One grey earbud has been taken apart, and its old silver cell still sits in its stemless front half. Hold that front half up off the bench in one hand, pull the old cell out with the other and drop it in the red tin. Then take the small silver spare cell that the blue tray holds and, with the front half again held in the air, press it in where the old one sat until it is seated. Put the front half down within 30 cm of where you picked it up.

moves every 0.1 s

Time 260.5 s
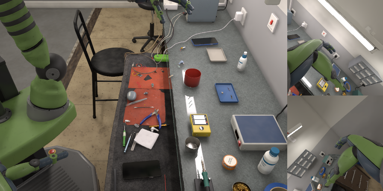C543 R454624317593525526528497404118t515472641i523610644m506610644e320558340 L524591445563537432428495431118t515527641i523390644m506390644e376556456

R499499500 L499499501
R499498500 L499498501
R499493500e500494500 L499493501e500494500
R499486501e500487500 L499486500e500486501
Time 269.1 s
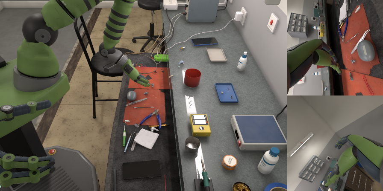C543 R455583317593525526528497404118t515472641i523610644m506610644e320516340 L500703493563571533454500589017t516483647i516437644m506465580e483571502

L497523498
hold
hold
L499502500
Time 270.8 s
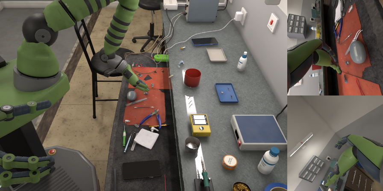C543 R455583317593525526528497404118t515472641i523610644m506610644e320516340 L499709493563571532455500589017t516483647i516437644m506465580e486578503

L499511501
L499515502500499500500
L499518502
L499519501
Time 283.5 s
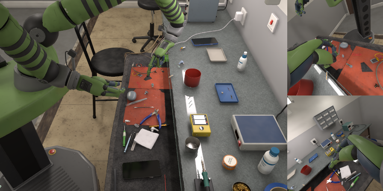C543 R475651425568552552563496422011t516520647i515557643m506535580e394544376 L518694509497600496561505579000t535409608i530381643m506470568e493573481

R510537560498494505500t499504500i500498500m500499498
R510537560497494504500t499503499i500501500m500499502 L499499500
R510537561497494504500i500499500m500499501
R510537561497494504500i500502500m500499502
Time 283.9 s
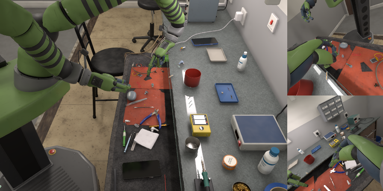C543 R479663443562557554568497426007t517523647i515558643m506534581e401555388 L518694509497600496562505578000t535409608i530381643m506470568e493573481

R510536561498494504500e515540537
R510537561498493504500e520547524
R510537560498493504500e522552516
R512537560498494504500m500499501e520555517
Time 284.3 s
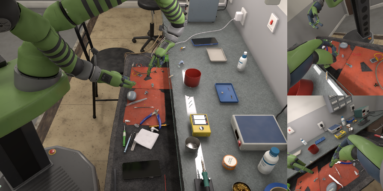C543 R483675463555561557573498431007t517525647i515558643m506534581e407568398 L518694509497600496562505578000t535409608i530381643m506470568e493573481

R515538558498495504500t499498499e514555526
R518537554498496503500
R519533543499497502500m500500501
R518526532
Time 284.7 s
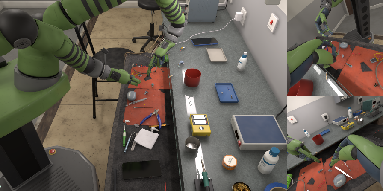C543 R488687480550564558576500435006t517525647i515559643m506534581e410584406 L518694509497600496562505578000t535409608i530381643m506470568e493573481

R516519520
R512513513
R507507507
R503503503
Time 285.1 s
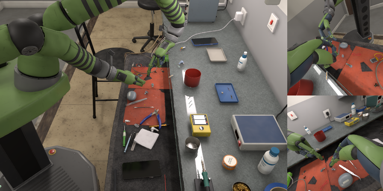C543 R492692485549565558576500436006t517525647i515559643m506535582e411592410 L518694509497600496562505578000t535409608i530381643m506470568e493573481

Rt499497498
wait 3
Rm500499501
hold
R498498500
R497498500
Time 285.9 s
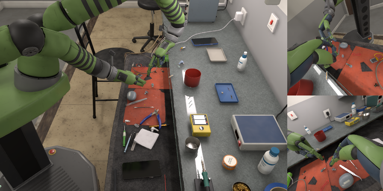C543 R493693485549564559576500436003t517528646i515559643m506534582e411592411 L518694509497600496562505578000t535409608i530381643m506470568e493573481

hold
hold
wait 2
R499502500 L499501500
R499508500e500511501 L499508500e500511503
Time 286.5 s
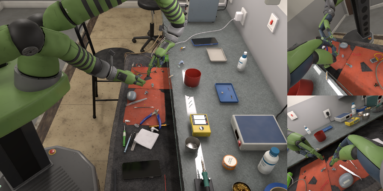C543 R493692485549564559576500436003t517528646i515559643m506534582e411592411 L518694509497600496562505578000t535409608i530381643m506470568e493573481

R499518500e500521501 L499518500e500520503
R498528500e500530501 L499528500e501530503
R499533500e500535502 L499533500e502534502
R499531500e500533502 L499531499e502533501
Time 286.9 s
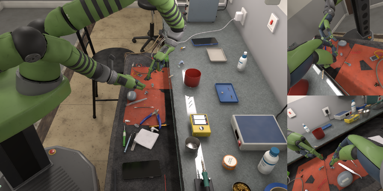C543 R493700486549564559576500436003t517528646i515559643m506534582e411599411 L518701509497600496562505578000t535409608i530381643m506470568e493580482

R499528500e500530501 L498528499e501531501
R499526500e500529501 L498526500e500530501
R498526500e500529501 L498526500e500530501
R499524500e500528500 L499524500e500529500
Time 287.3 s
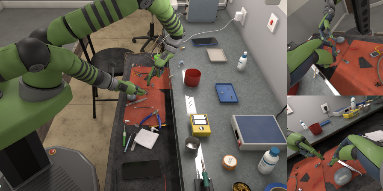C543 R493708486549564559576500436003t517528646i515559643m506534582e411608411 L518709509497600496562505578000t535409608i530381643m506470568e493589482

R499518500e499522500 L499517500e499523500
hold
Rt498495499
hold
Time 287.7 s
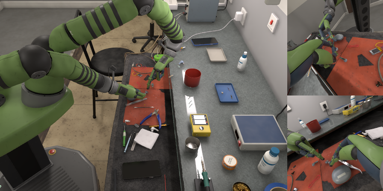C543 R493713486549564559576500435003t517528646i515559643m506534582e411613411 L518715509497600496562505578000t535409608i530381643m506470568e493594481

hold
hold
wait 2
L498503500500499500500
L498507500
